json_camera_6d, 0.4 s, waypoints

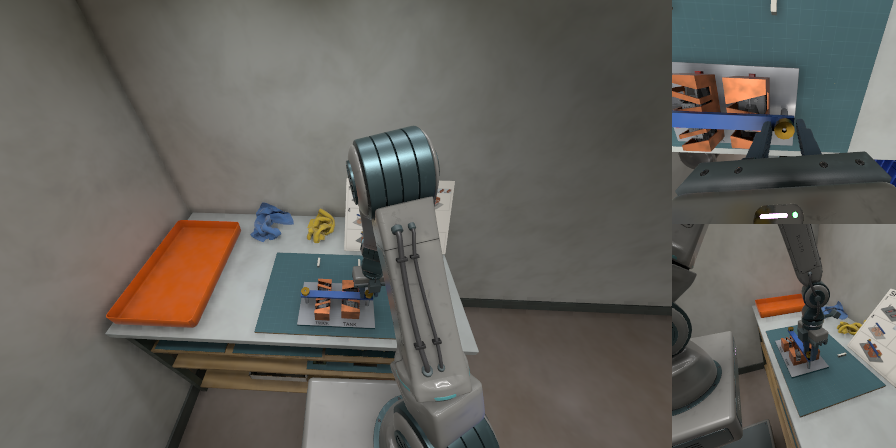R 106 222 786, 0 73 69, 100 -6 6, 34. Base. Camera 1594, 0 -73 -69
{"arm": {"position": [0.106, 0.222, 0.786], "rotation": [-0.088, -0.686, 0.723, 0.996, -0.059, 0.065], "gripper": 0.034}, "base": [0.000, 0.000, 0.000]}

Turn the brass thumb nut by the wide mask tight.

{"arm": {"position": [0.107, 0.222, 0.786], "rotation": [-0.844, -0.371, 0.388, 0.537, -0.578, 0.615], "gripper": 0.034}, "base": [0.000, 0.000, 0.000]}
